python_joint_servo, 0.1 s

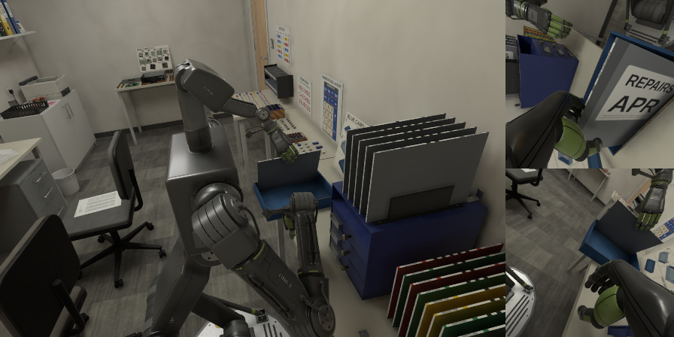R joints 31 22 -58 129 51 -83 -9, 261 37 113, 0 1 -100, 4 100 1, 32, tips 15 23 124, 21 70 126, 4 71 125, -13 71 122, -27 73 109. L joints 36 104 -54 115 120 -40 -106, 376 425 186, 53 21 -82, 0 97 25, 35, tips 15 -22 124, 21 -72 126, 4 -72 125, -13 -72 122, -27 -74 109. Torso joints 446. Base. Camera 59 -716 834, 11 86 -50, 98 -19 -10
right.servo_j([0.542, 0.387, -1.011, 2.254, 0.887, -1.447, -0.149])
right.gripper.move(0.032)
right.move_thumb(0.015, 0.023, 0.124)
right.move_index(0.021, 0.070, 0.126)
right.move_middle(0.004, 0.071, 0.125)
right.move_ring(-0.013, 0.071, 0.122)
right.move_little(-0.027, 0.073, 0.109)
left.servo_j([0.629, 1.821, -0.944, 2.015, 2.096, -0.701, -1.853])
left.gripper.move(0.035)
left.move_thumb(0.015, -0.022, 0.124)
left.move_index(0.021, -0.072, 0.126)
left.move_middle(0.004, -0.072, 0.125)
left.move_ring(-0.013, -0.072, 0.122)
left.move_little(-0.027, -0.074, 0.109)
torso.move(0.446)
base.move(0.000, 0.000, 0.000)

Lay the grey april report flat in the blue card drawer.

left.servo_j([0.607, 1.835, -0.966, 2.089, 2.037, -0.581, -1.784])
